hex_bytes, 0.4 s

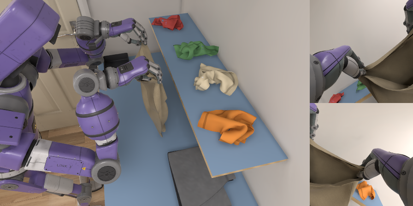R -10 447 494, 66 71 25, 66 -70 26, 0, tips 15 37 125, 22 50 126, 5 52 127, -12 47 122. L -56 446 697, 70 71 6, -71 70 -6, 0, tips 16 -36 124, 21 -48 125, 5 -48 126, -13 -47 121. Base. Camera 1700, -2 76 65, 100 3 0

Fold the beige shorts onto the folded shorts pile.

800800800800800800FFF800800800800800800800800800800800800800800800800800800FFF800800800800800800800800800800800800800800800
